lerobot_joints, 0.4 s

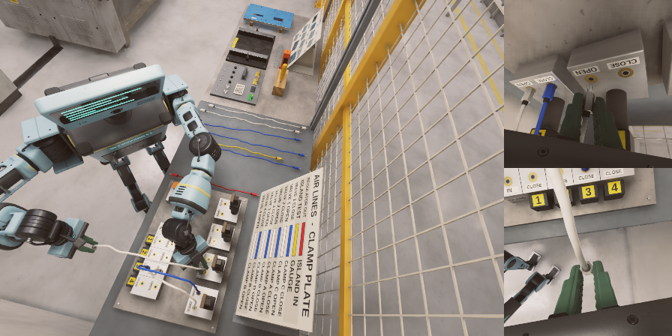R joints 131 64 -81 118 100 -88 7, 473 -272 161, 19 20 -96, 74 -67 1, 15. L joints 133 -2 -110 53 79 -66 69, 729 7 99, 57 8 -82, -14 99 0, 15. Torso joints 355. Base. Camera 888 -14 1062, -37 37 -85, 56 82 11
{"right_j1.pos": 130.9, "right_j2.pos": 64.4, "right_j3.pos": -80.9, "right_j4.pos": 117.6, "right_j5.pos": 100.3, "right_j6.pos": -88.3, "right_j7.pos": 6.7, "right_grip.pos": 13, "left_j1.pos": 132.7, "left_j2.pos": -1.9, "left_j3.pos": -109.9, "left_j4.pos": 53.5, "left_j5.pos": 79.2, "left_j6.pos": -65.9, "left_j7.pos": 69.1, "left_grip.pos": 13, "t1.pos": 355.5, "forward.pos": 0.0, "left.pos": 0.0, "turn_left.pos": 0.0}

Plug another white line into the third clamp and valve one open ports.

{"right_j1.pos": 130.8, "right_j2.pos": 64.5, "right_j3.pos": -80.9, "right_j4.pos": 117.7, "right_j5.pos": 100.3, "right_j6.pos": -88.2, "right_j7.pos": 6.7, "right_grip.pos": 0, "left_j1.pos": 132.4, "left_j2.pos": -1.9, "left_j3.pos": -110.0, "left_j4.pos": 53.4, "left_j5.pos": 79.0, "left_j6.pos": -65.7, "left_j7.pos": 69.1, "left_grip.pos": 0, "t1.pos": 355.5, "forward.pos": 0.0, "left.pos": 0.0, "turn_left.pos": 0.0}
